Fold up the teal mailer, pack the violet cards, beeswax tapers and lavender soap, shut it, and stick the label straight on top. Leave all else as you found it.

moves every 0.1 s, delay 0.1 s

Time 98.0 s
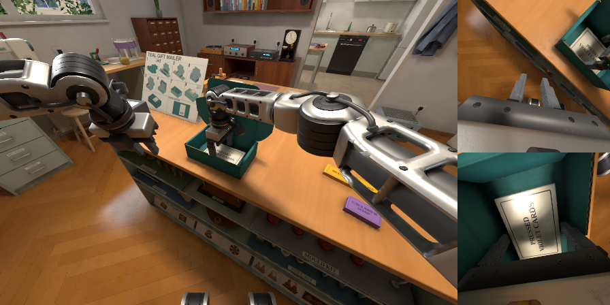C542 R495600359501600502451502413105e542536305 L446573329500594534600500500030e385520272 E500542

hold
hold
hold
R500484500500500500467
R500467499
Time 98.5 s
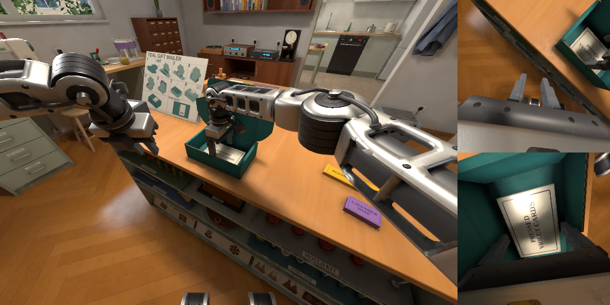C542 R495599359501600502451502413105e542535305 L446573329500594534600500500030e385520272 E500542

R500459492
R502462483499501500500
R514475476499502500500
R526489470500502500500e549481500
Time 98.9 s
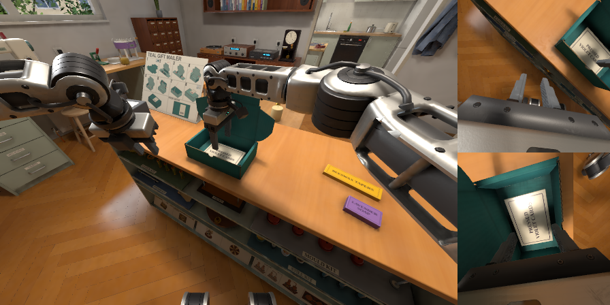C542 R495583355501600502450502413072e547525305 L446573329500594534600500500030e385520272 E500542

R533496466500503500500e554485496
R539497460499503500500e557487491
R545498456498504500500e560489485
R552499459499504500500e561492479
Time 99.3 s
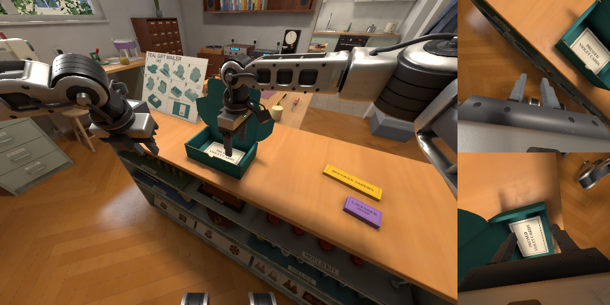C542 R509580340501600502447502415072e571518303 L446573329500594534600500500030e385520272 E500542

R556501467499504500500e559496474
R561503479498504500500
R564506491498504500500
R566508498499504500500
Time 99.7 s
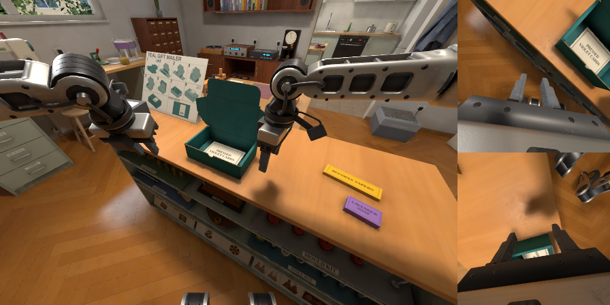C542 R534580326501600501442501419072e597516293 L446573329500594534600500500030e385520272 E500542

R567509501499504500500
R567508502499504499500
R566508502499504499500e528508466
R565508502500503500500e524507466
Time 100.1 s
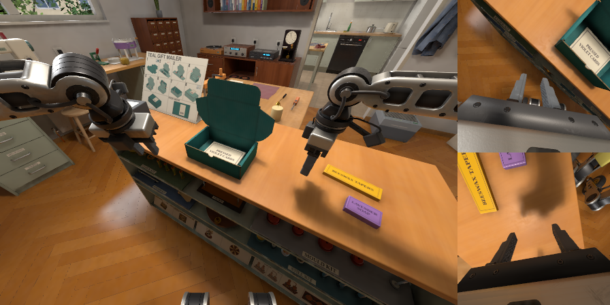C542 R563583326500600500437500422072e615521277 L446573329500594534600500500030e385520272 E500542

R565507502500503500500
R564508502500504500500
R556507502500504499500
R534504501
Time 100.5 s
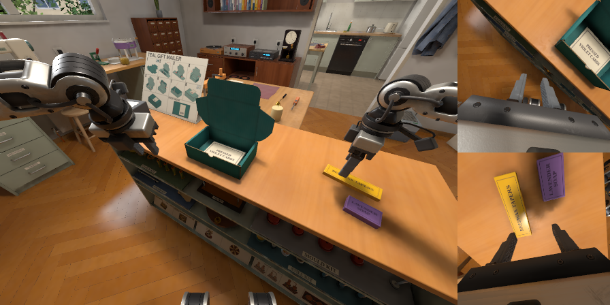C542 R592587327499600500433500426072e624526263 L446573329500594534600500500030e385520272 E500542

R512501500
R502500500
R500500501500500500500
hold
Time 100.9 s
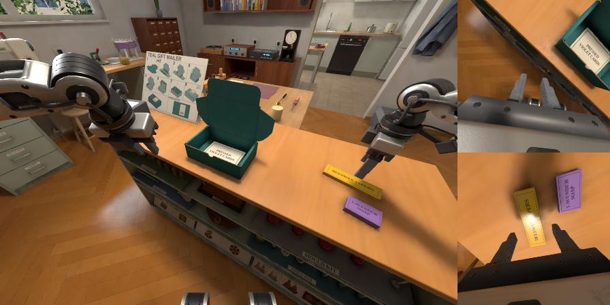C542 R601588327500600500432500427072e626527260 L446573329500594534600500500030e385520272 E500542

hold
hold
R500502500
R501516502
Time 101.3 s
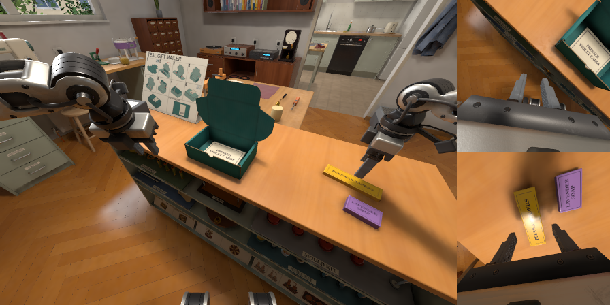C542 R601588328500600500432500427072e626527260 L446573329500594534600500500030e385520272 E500542

R503530503
R502528502
R500519501
R500514500500500500500
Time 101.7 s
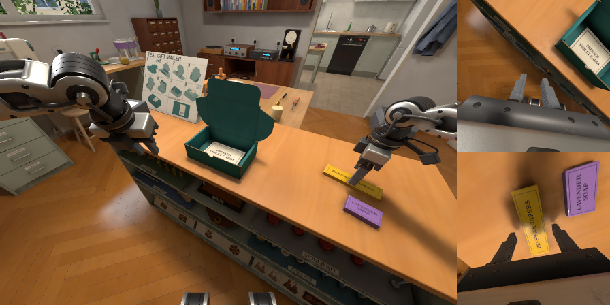C542 R602598328500600500432500427072e625529262 L446573329500594534600500500030e385520272 E500542

R500513500
R500512500
R500510500
R500506500
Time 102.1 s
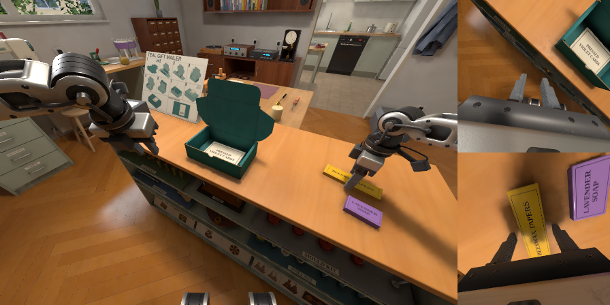C542 R602604329500600500432500427072e625531263 L446573329500594534600500500030e385520272 E500542

R500502500
hold
hold
R500500500500500500470
hold
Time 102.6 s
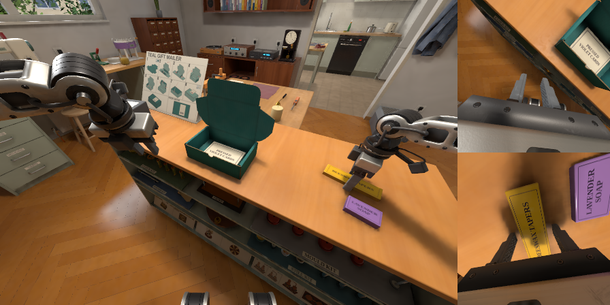C542 R602605329500600500432500427072e625531263 L446573329500594534600500500030e385520272 E500542

hold
hold
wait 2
R500489500500500500504e500494499
R500477500
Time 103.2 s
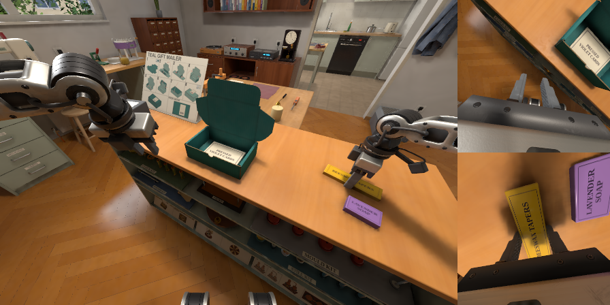C542 R602605329500600500432500427049e625531263 L446573329500594534600500500030e385520272 E500542

R497462500
R492453500
R475460500500498500500
R456475500499497500500
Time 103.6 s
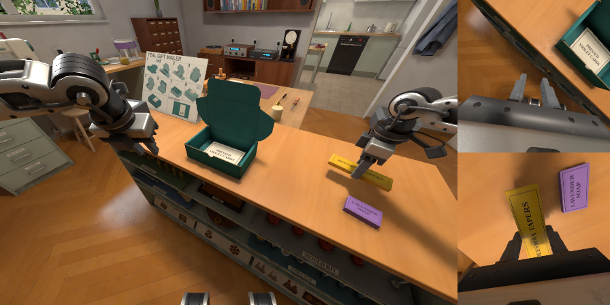C542 R600590329500600500432500427049e625527261 L446573329500594534600500500030e385520272 E500542

R446486500499497500500e487489523
R443492500500497500500e484487525
R443495500500497501500e481488527
R443496500500496501500
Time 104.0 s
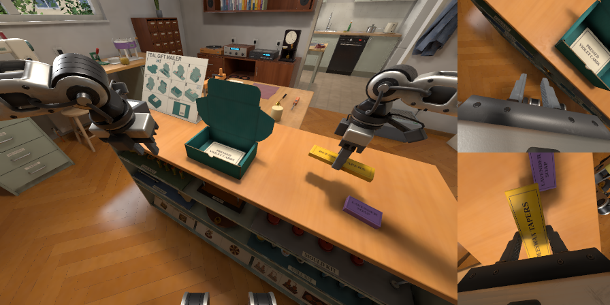C542 R578582328501600500435500424049e620522270 L446573329500594534600500500030e385520272 E500542

R442496500500496500500
R442496501500497500500
R443496505500497501500
R444498510500496501500
